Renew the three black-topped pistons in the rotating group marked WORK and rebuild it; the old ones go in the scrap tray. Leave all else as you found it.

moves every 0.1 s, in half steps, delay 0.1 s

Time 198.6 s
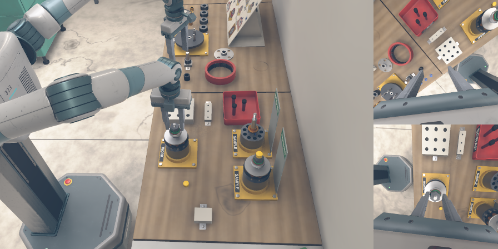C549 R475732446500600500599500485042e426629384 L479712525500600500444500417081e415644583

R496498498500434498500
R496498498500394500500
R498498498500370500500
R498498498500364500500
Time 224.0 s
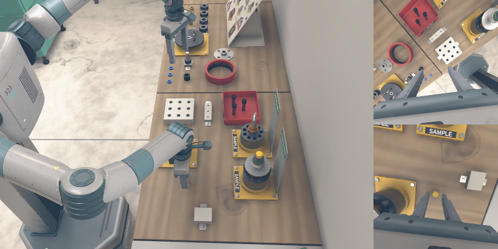C549 R482766410500600501494501400040e426674349 L479712525500600500444500417081e415644583

R498498500500500500500
hold
hold
R498508500
R498518500
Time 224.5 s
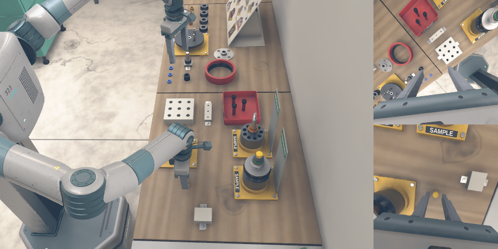C549 R482767410500600500494500400040e426675350 L479712525500600500444500417081e415644583

R498526500
R498526500
R498518500
hold
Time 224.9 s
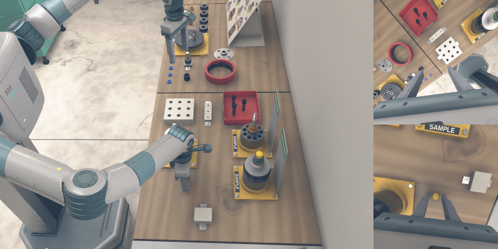C549 R482771410500600500494500400040e426677350 L479712525500600500444500417081e415644583

hold
hold
R498498498500500500460
hold
hold
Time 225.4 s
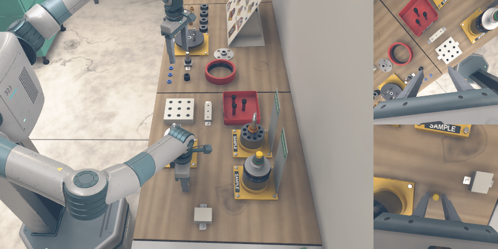C549 R482772410500600500494500400031e426678350 L479712525500600500444500417081e415644583

hold
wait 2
R496480500
R496456500
R496420504
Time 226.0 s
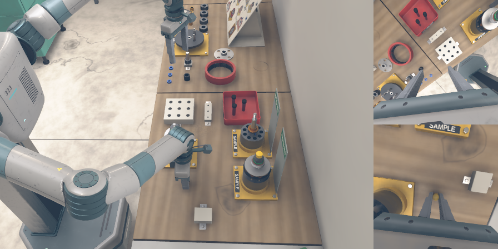C549 R482770410500600500494500400020e426677350 L479712525500600500444500417081e415644583

R495396509
R494378519
R491374529e504430518
R489376545
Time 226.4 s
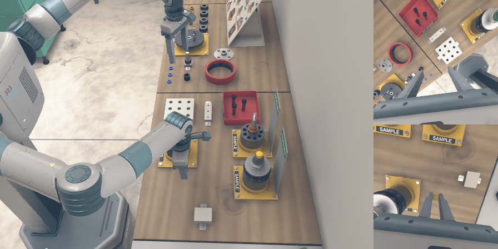C549 R482753412501600501494501400020e425669349 L479712525500600500444500417081e415644583

R484380558
R479388571
R478396581
R476408591
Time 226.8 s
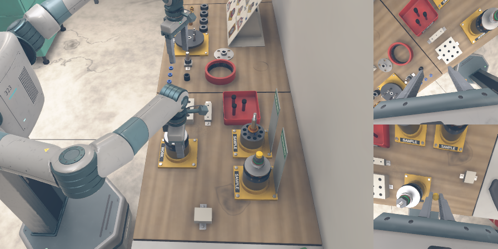C549 R479734422500600500494500400020e426657354 L479712525500600500444500417081e415644583

R474420599
R473446603
R474472599e519480580
R481500568
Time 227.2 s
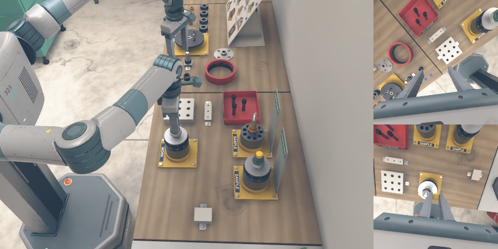C549 R476722439500600500494500400020e429650365 L479712525500600500444500417081e415644583

R490518535
R495520509
hold
hold
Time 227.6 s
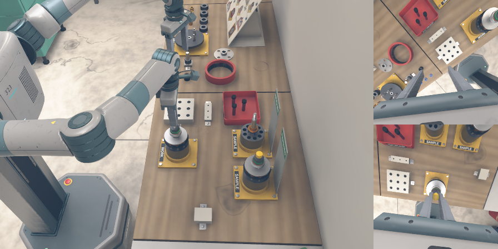C549 R474724446500600500494500400020e431649372 L479712525500600500444500417081e415644583

hold
hold
hold
R498500498
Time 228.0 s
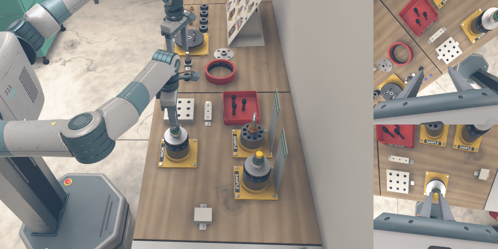C549 R474724446500600500494500400020e431650372 L479712526500600500444500417081e415644583

R498506498
R498510498
R498512498
R498512498
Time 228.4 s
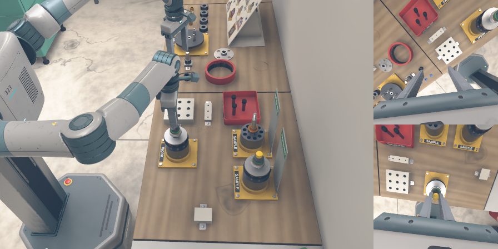C549 R474725446500600500494500400020e431650372 L479712525500600500444500417081e415644583

hold
hold
hold
hold
R498508498
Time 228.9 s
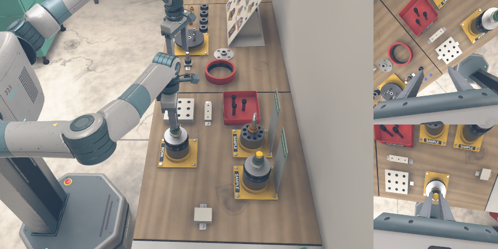C549 R474727446500600500494500400020e431651372 L479712525500600500444500417081e415644583

R498516498
R498524498
R498526498
R498526498
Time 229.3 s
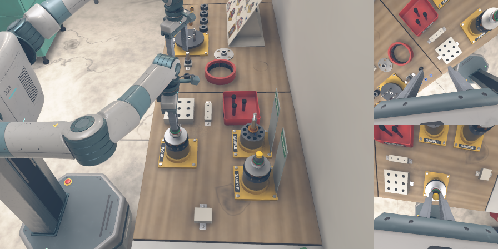C549 R474728446500600500494500400020e432652372 L478712525500600500444500417081e415644583

R498524498
R498510498
R498494498
R498490498
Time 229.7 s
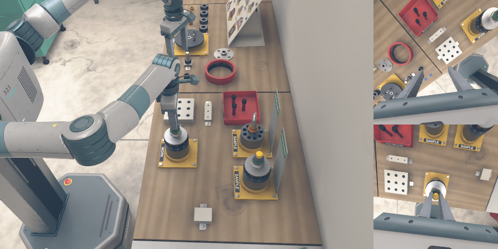C549 R474728446500600500494500400020e432652372 L478712525500600500444500417081e415644583

R498490498500498500500
hold
hold
hold
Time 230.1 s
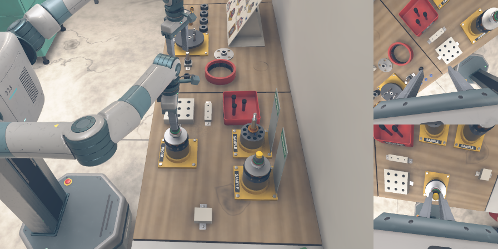C549 R474728446500600500495500400020e432652372 L479712525500600500444500417081e415644583

hold
R498490500500500500520
hold
hold
hold
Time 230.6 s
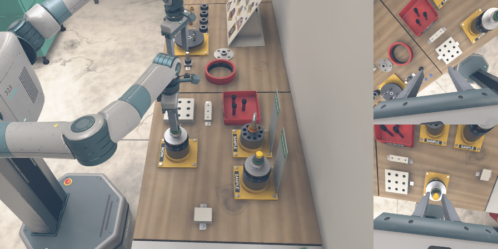C549 R475727446500600501495501400040e432652372 L479712525500600500444500417081e415644583

R498488496
R498464496
R504438485500500500540
R516422466
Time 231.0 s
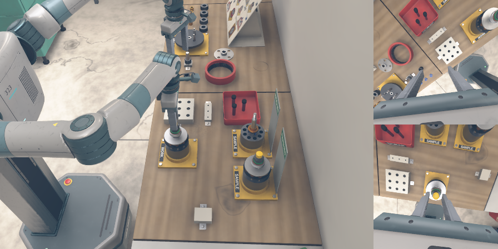C549 R475725446500600500495500400040e431651372 L479712525500600500444500417081e415644583

R532418442
R544424421
R553430410e485474473
R556436405
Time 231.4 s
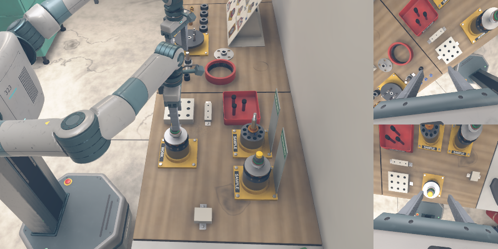C549 R479712438500600500495500400080e429645369 L479712526500600500445500417081e415644583

R553440412
R544446425
R530462446
R515478468
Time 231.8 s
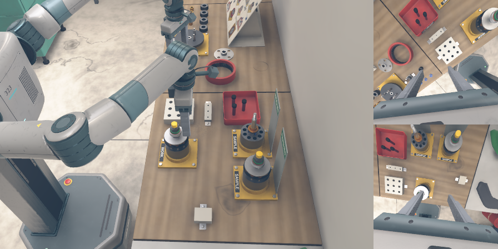C549 R488702424499600501495501400080e427642365 L479712525500600500444500417081e415644583

hold
hold
R498498498
R498498498
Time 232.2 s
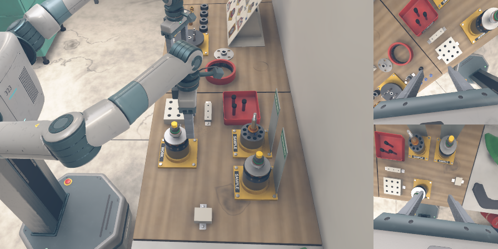C549 R490700420500600500495500400080e426641364 L479712525500600500444500417081e415644583

hold
hold
hold
hold
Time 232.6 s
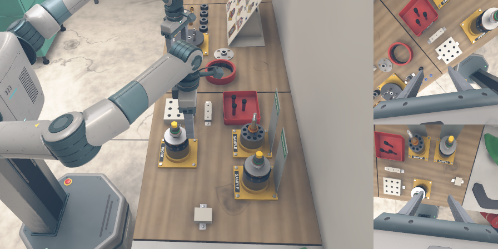C549 R491700420500600500495500400080e426641364 L479712525500600500444500417081e415644583

hold
hold
hold
hold
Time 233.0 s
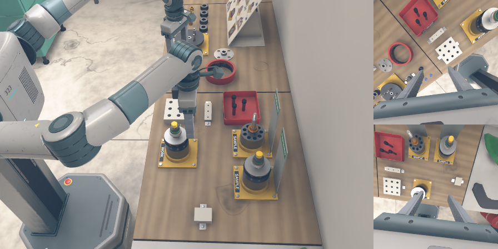C549 R491700420500600500495500400080e426641364 L479712525500600500444500417081e415644583

done
